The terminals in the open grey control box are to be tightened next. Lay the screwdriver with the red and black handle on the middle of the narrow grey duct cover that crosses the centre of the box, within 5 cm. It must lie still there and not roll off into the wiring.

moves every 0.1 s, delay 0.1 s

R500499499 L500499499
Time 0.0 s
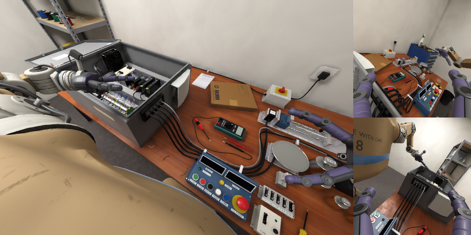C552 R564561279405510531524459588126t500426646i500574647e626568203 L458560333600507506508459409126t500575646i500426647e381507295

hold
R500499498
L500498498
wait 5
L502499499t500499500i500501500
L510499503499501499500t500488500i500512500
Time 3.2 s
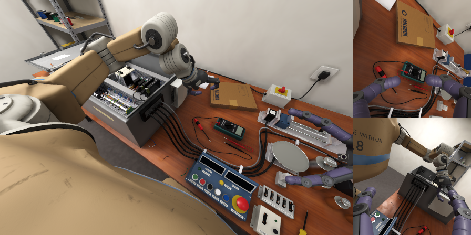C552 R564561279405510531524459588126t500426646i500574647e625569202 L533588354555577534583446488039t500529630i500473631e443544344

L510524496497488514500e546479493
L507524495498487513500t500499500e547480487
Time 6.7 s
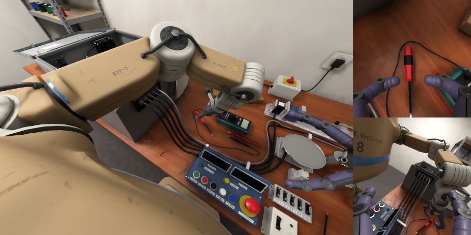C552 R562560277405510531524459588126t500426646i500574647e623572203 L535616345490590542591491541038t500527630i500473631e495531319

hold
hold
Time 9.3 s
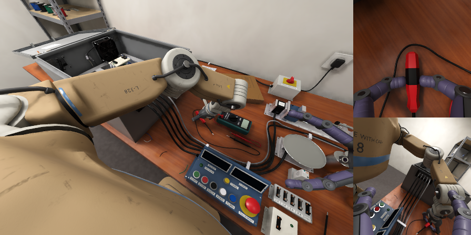C552 R562560277405510531524459588126t500426646i500574647e623572203 L532632353482591539591500542018t500518628i500484629e499542316

L497499498
L497496498
L498491499
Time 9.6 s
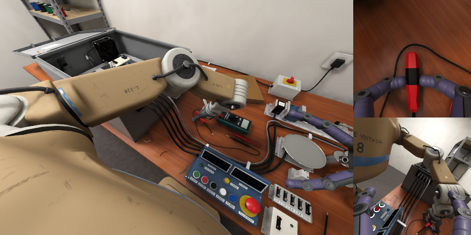C552 R562560277405510531524459588126t500426646i500574647e623572203 L532632352482591538591500542018t500518628i500484629e499542316

L499484501499501499500t500497500i500504499
L499473502499501498500t500498500i500502500
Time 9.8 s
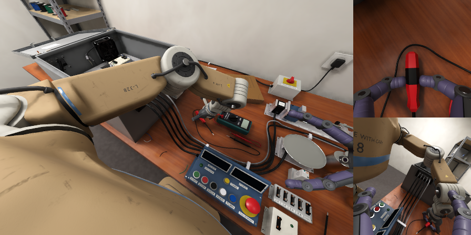C552 R562560277405510531524459588126t500426646i500574647e623572203 L532631352482591538591500542018t500518629i500484629e498541316

L498462503499500498500
L498452505499500497500i500503499e489463508
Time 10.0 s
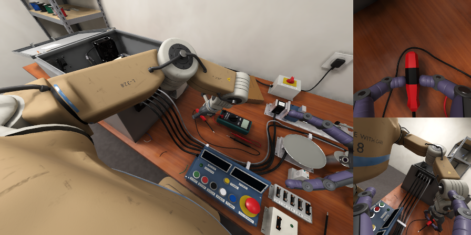C552 R562560277405510531524459588126t500426646i500574647e623572203 L532626353484591538591499541018t500518630i500484630e497537318

L497447507500501496500e489455503
L494445508501501496500i500505498e485455502
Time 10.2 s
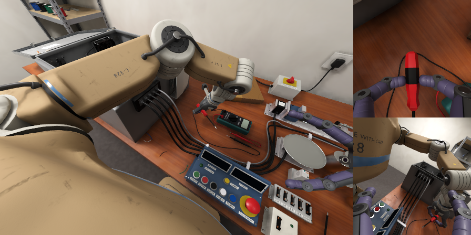C552 R562560277405510531524459588126t500426646i500574647e623572203 L532616354486592537591497541018t500519630i500484630e494528320

L493444508501500496500t500497499e484458499
L491446508501500496500t500496498i500506497e483460496
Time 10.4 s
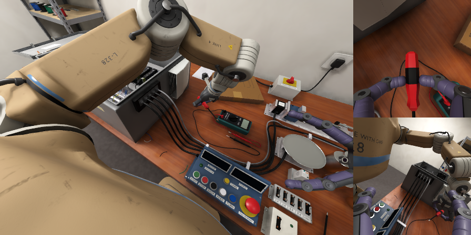C552 R562560277405510531524459588126t500426646i500574647e623572203 L531604356490592539591493540018t500519630i500484630e490518321

L489446510502499496500i500507497e481464496
L487447511502499495500t500495498e478466495
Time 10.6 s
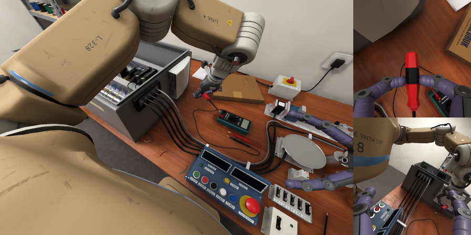C552 R562560277405510531524459588126t500426646i500574647e623572203 L530592358493592539591490540018t500518630i500484630e486508321

L483448513502499495500e475468495
L478452515502498495500t500494498i500508497
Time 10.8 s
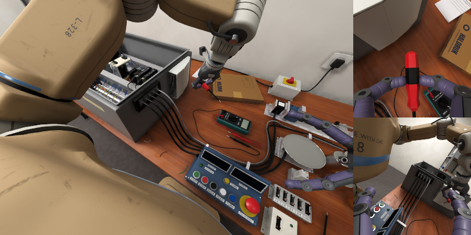C552 R562561277405510531524459588126t500426646i500574647e623572203 L528580360496591541590486541017t500518630i500484630e480500320

L473454519502498495500
L467463522502498495500
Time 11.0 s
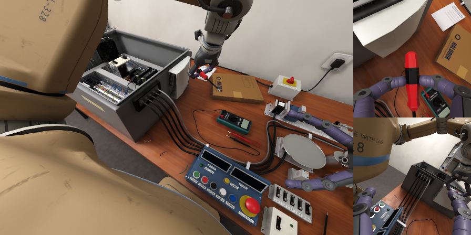C552 R563560277405510531524459588126t500426646i500574647e623572203 L523569364499590543589482541017t500518630i500484630e473494319

L462470525501497494500
L457476528500496494500
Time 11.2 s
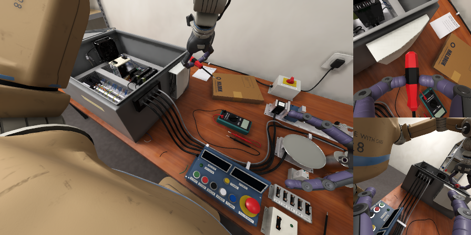C552 R563560277405510531524459588126t500426646i500574647e623572203 L517561369502590544588478542017t500518630i500484630e465490320

L454484529500496495500
L453492528500495495500t500496498i500506498
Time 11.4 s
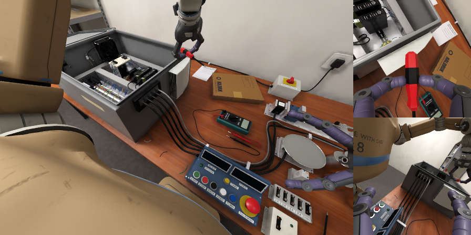C552 R563560277405510531524459588126t500426646i500574647e623572203 L508556375505590544585473545017t500518630i500484630e455488322

L452497528500495495500t500498499i500503499
L451502527500495495500
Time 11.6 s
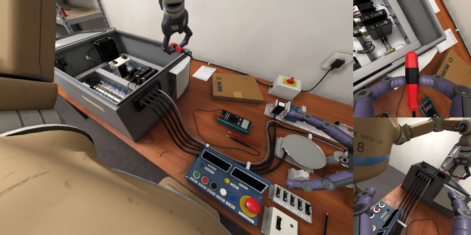C552 R563560277405510531524459588126t500426646i500574647e623572202 L498554381507590544583470548017t500518630i500484630e445489324

L451506526501495495500
R499499499 L451509525501495496500t500497498i500504498
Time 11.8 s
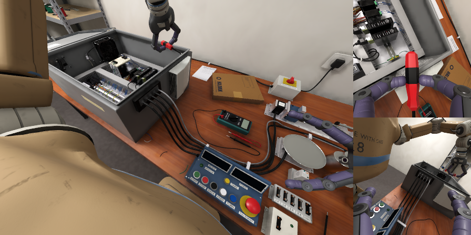C552 R563560277405510531524459588126t500426646i500574647e624572202 L488555387509589544580467551018t500518630i500484631e436491326

L451512523500495497500
L453514520500494498500
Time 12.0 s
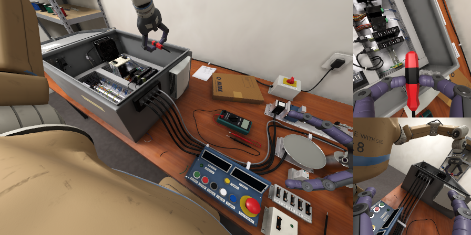C552 R563560277405510531524459588126t500426646i500574647e624572202 L477557393511589545576464553018t500518630i500484631e427495328

L452516519501493499500
L452517516501493501500
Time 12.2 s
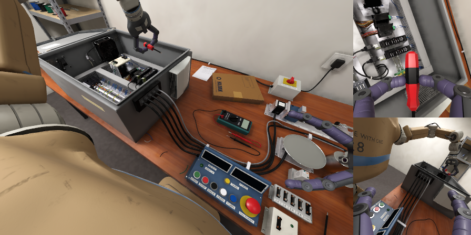C552 R563561277405510531524459588126t500426646i500574647e624572202 L466560398511589545573463557018t500518630i500484630e421498328

L452518514500493502500e482522505
L452521511499493503500e485523506
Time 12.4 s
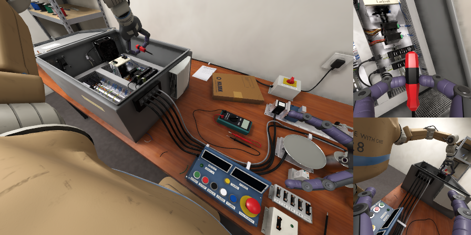C552 R563561277405510531524459588126t500426646i500574647e624572202 L456564402508589546570463560018t500518630i500484630e415502329

L452522509499492505500i500505498
L453521506498492507500i500506497
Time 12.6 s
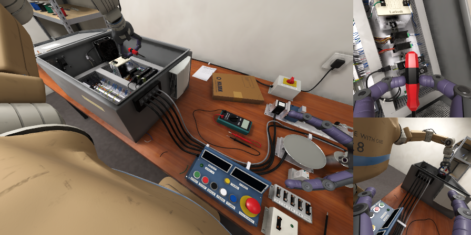C552 R563560277405510531524459588126t500426646i500574647e624572202 L445570405504589545568465565018t500518630i500484630e411508330

L453523504497491508500i500505498
L457523501496490509500t500496498i500506498e504514508
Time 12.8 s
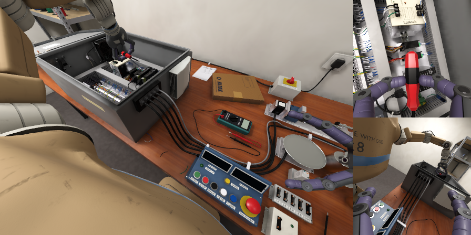C552 R563560277405510531524459588126t500426646i500574647e624572202 L434575406497590543565469569018t500518630i500484630e409510330

L462523499496491510500e509512510
L469522499496492510500t500495498i500507497
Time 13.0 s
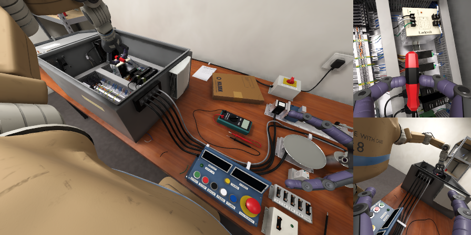C552 R563560277405510531524459588126t500426646i500574647e624572202 L424581407488591540562475575018t500518630i500484630e409514331

L476520499496493509500t500495497i500508496
L484517498497495507500
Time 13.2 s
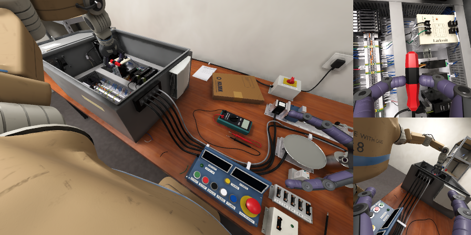C552 R563560277405510531524459588126t500426646i500574647e624572202 L416586407479591536559482579017t500518630i500484630e412515333

L490512498499497505500t500495497e508510507
L495506498499498503500t500497498i500506498e506510505
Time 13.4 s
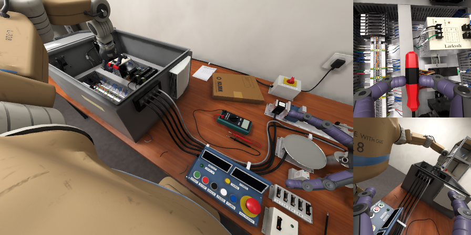C552 R563560277405510531524459588126t500426646i500574647e624572202 L412590407473591532556488582017t500518630i500484630e414517335

Lt500498499i500503499e505505503
hold
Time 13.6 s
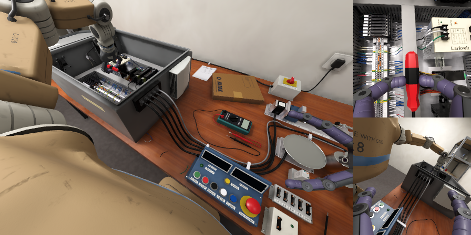C552 R563560277405510531524459588126t500426646i500574647e624572202 L411592407470590531555490583017t500518630i500484630e415519336

hold
hold
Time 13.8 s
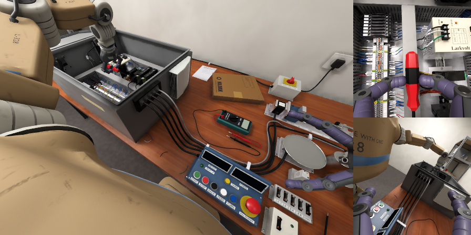C552 R563560277405510531524459588126t500426646i500574647e624572202 L411592407470590531555490583018t500518630i500484630e415520336

hold
L501497498
L502497498
hold
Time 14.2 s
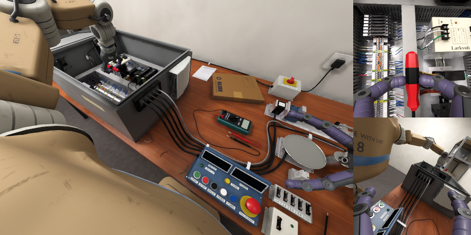C552 R563561277405510531524459588126t500426646i500574647e624572202 L411592407470590531555490583018t500518630i500484630e415519336

hold
L500498498
